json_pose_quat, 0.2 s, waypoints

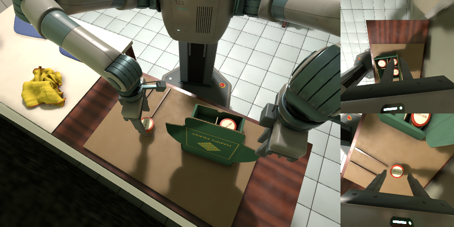R 583 -102 103, 0 0 -100, 99 11 0, 76. L 670 255 266, -1 0 -100, 99 -15 -1, 22. Camera 864 107 746, -44 -17 -88, -22 97 -7
{"right": {"position": [0.583, -0.102, 0.103], "rotation": [0.001, -0.666, -0.746, 0.001], "gripper": 0.076}, "left": {"position": [0.670, 0.255, 0.266], "rotation": [0.002, -0.760, -0.650, 0.002], "gripper": 0.022}}

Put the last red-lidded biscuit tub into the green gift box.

{"right": {"position": [0.582, -0.102, 0.100]}}
